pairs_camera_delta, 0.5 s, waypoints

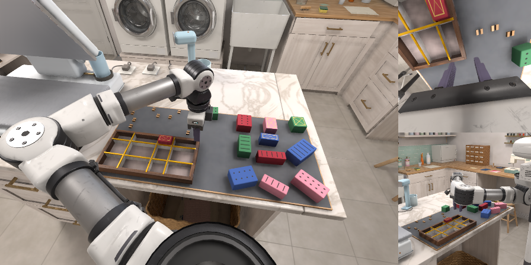R -3 -1 652, 0 66 75, 16 -74 65, 44. Base. Head 9 49. Camera 1450, 0 -66 -75

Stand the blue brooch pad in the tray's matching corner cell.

position x=+184 y=-4 z=+4 rotation rx=-0.1 ry=+0.7 rz=+0.3 | base forward=+0 left=+0 turn_left=+0.0
